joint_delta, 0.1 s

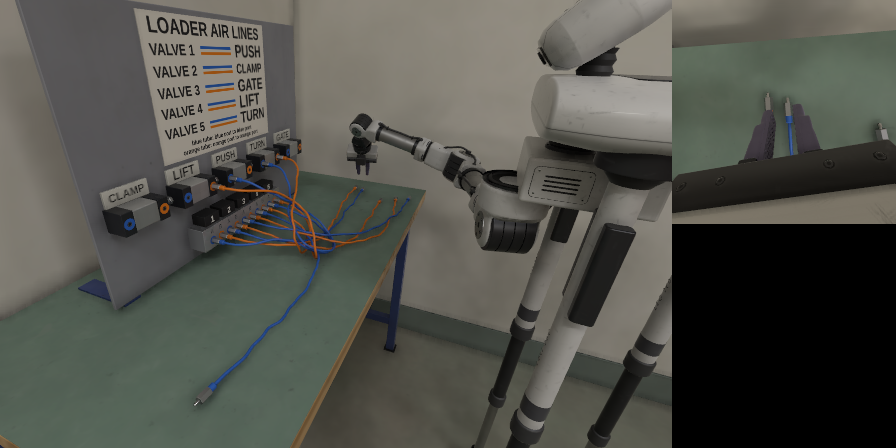R joints 74 92 -77 71 59 -94 70, 741 -502 88, 10 -49 -87, -98 -21 1, 22. Torso joints 560. Base. Camera 304 758 503, 36 -82 -44, -91 -41 2

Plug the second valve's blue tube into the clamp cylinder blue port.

R495481495498478494533500 T507
